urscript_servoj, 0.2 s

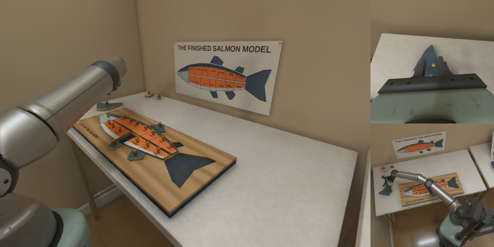R joints 11 76 63 37 -27 54 -52, 836 193 903, 34 60 -72, 87 -49 0, 32. Torso joints 444. Base. Camera -146 -339 1172, 91 7 -42, 7 -100 -2
servoj([0.1988, 1.3224, 1.0961, 0.6465, -0.4731, 0.9459, -0.8991])
rq_move(181)
set_torso([0.444])
set_base([0.000, 0.000, 0.0000])

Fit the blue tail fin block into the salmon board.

servoj([0.1997, 1.3263, 1.0945, 0.6481, -0.4726, 0.9398, -0.8999])
set_base([0.000, 0.000, -0.0002])
